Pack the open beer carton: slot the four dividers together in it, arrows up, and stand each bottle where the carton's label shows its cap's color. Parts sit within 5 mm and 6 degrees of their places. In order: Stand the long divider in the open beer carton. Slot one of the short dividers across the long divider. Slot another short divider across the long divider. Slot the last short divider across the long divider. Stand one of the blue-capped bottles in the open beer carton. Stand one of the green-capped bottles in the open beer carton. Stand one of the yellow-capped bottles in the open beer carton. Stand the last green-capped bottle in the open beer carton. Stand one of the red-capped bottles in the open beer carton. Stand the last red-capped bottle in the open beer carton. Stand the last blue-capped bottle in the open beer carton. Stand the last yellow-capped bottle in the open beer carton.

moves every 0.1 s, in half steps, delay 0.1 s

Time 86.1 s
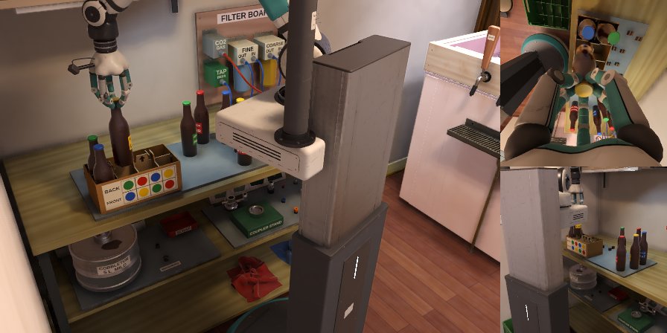C531 R404630557500600500522500598021t500482646i518495647m511515646r489515647l483495647e487512537

R504504500
R505514499
R505526499
R503530499
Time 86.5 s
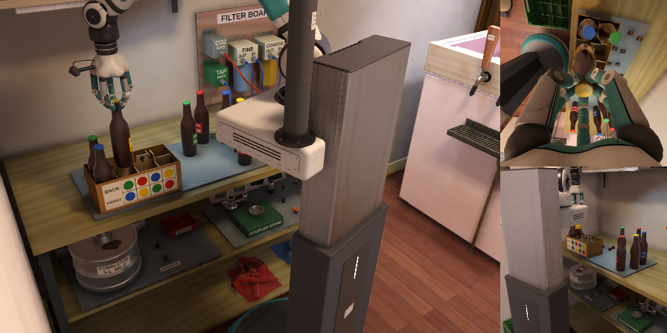C531 R404633556500600500522500598021t500482646i518495647m511515646r489515647l483495647e486513537

R503534499
R503538499
R504550500
R504562500i478507487r512482487l522506486
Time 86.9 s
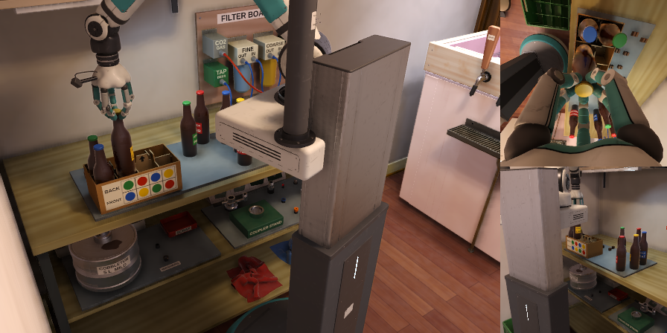C531 R404642556500600500522500598021t500482646i518495647m511515646r489515647l483495647e481517538

R504570500
R503572499
R503560499501500503500
R503542499
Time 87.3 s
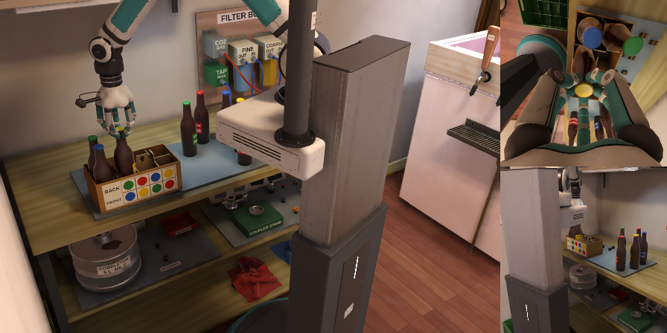C531 R404660556500600500522500598021t500482646i518495647m511515646r489515647l483495647e474524540

R504522500
R504512500
hold
R502498501
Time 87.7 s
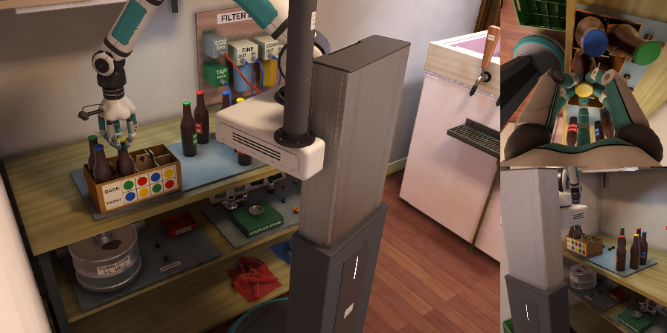C531 R404664556500600500522500598021t500482646i518495647m511515646r489515647l483495647e472526540

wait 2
R503500499t500510494i483505490m491487491r509486490l517505490
Rt500504498i494502497m497495497r503495497l506502497
Rt500499500i501500500m500501500r500501500l499500500
hold
Rt500499500m500501500r499500500
R504498500t500499500i501500500r499500500l500499500
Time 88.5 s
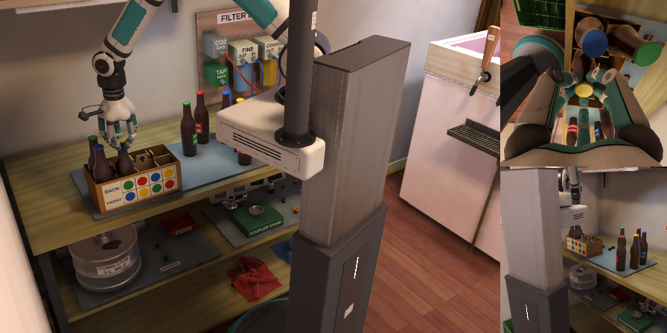C531 R404664556499600500522500598025t500481646i520494648m512517647r488517647l481494647e471526540

R504486500t500497500i503499500m502502500r498502500l498499500
R504474500t500493500i508497499m504505499r496505499l492497499
R505466503t500491500i509496499m506508499r495507499l490497499
R508462507t500489500i510496499m507510500r494509500l488496500
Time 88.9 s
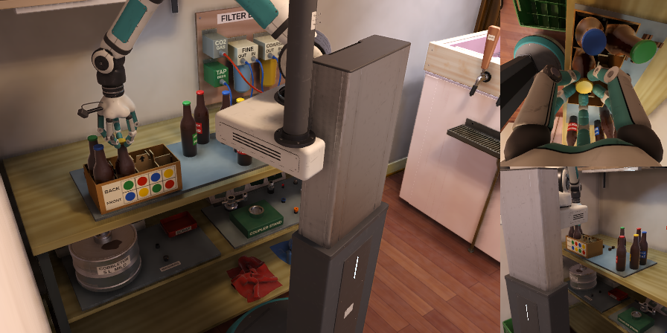C531 R404659557499600500522500598039t500472647i527491647m517523646r484522646l474492646e474524540

R516458524m505507500
R527452544m502503500
R540452566
R549456582
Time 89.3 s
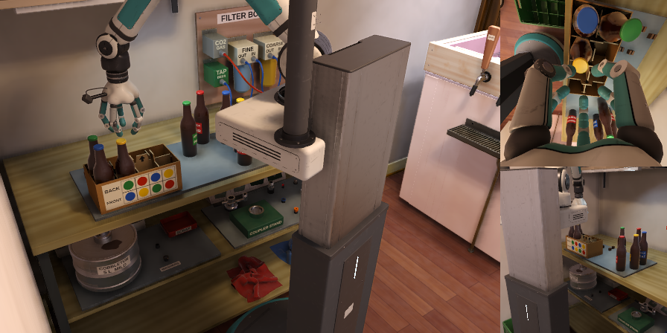C531 R409651565499600500522500598051t500466647i532489646m520528646r480527647l468489647e481518542

R553468592
R554480597
R553492599
R552498600
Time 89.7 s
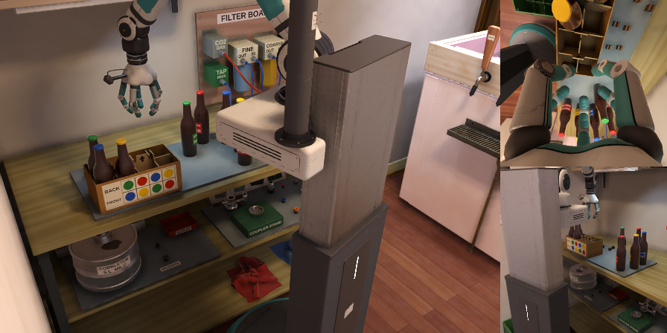C531 R420646585499600499522501598052t500466647i532489647m520528646r480527647l467489647e488515550

R553506599501500498500
R554512597
R554516597
R554520597
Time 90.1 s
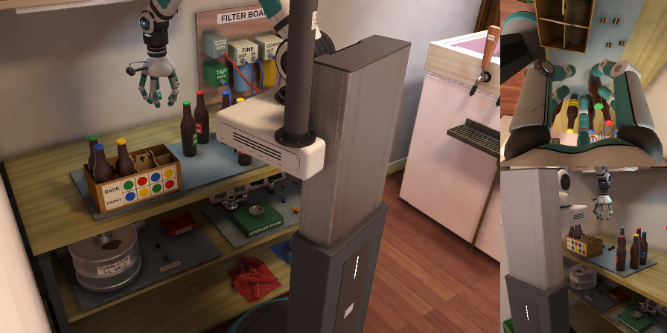C531 R433649609500600499522501598052t500466647i532489647m520528646r480527647l467489647e491518560

R553524596
R553528592
R545526578
R534522560
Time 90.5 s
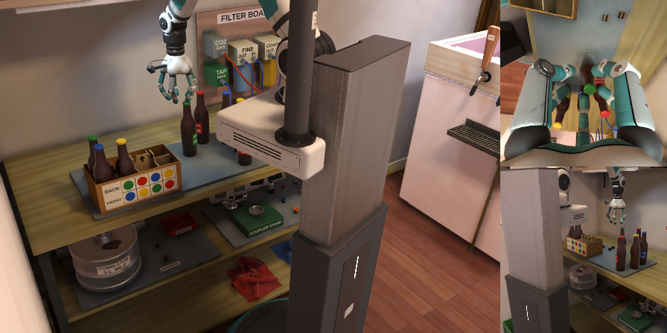C531 R443655627500600499522501598052t500466647i532489647m520528646r480527647l467489647e493523570

R523514537
R511506516
R505502503
hold
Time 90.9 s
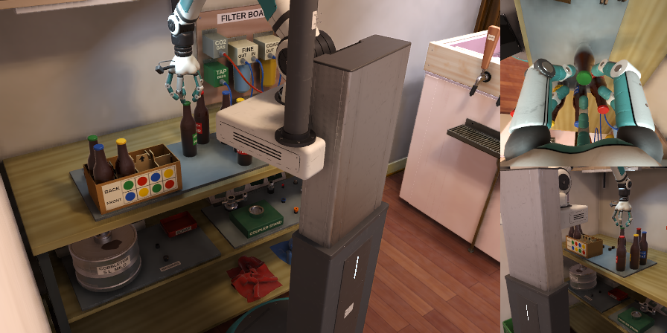C531 R445657630500600500522500598052t500466647i532489647m520528646r480527647l467489647e493525574

hold
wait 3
R501498498
hold
hold
